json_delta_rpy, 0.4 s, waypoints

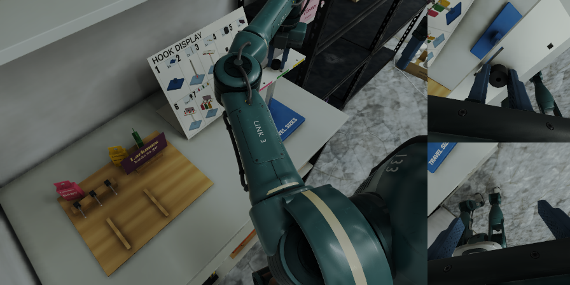R 351 -224 376, 0 0 -100, 0 -100 0, 110. L 571 17 256, 0 0 -100, -55 -84 0, 26. Base. Camera 3 365 756, 56 -15 -81, -28 -96 -2

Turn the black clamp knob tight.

{"right": {"position": {"x": -0.1, "y": 0.1, "z": -0.2}}, "left": {"position": {"x": -0.7, "y": -0.3, "z": 1.8}, "rotation": {"roll": 0.0, "pitch": 0.1, "yaw": 1.0}, "grip": 0.33}, "base": {"forward": 0.0, "left": -0.1, "turn_left": 0.0}}
